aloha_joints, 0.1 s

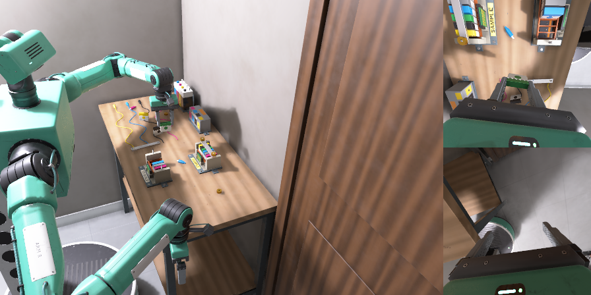R joints 26 72 -28 123 -105 97 -140, 440 -405 32, 0 0 -100, 0 -100 0, 110. L joints 83 53 -75 119 91 -101 -24, 496 238 147, 1 1 -100, -100 -1 -1, 45. Torso joints 553. Base. Camera 353 -1123 961, 23 79 -57, 97 -26 3
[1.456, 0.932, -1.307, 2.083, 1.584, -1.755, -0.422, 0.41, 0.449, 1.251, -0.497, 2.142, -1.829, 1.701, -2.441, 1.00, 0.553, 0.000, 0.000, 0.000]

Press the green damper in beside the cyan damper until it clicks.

[1.458, 0.814, -1.309, 2.136, 1.594, -1.756, -0.191, 0.32, 0.448, 1.251, -0.497, 2.142, -1.829, 1.700, -2.441, 1.00, 0.553, 0.000, 0.000, 0.000]
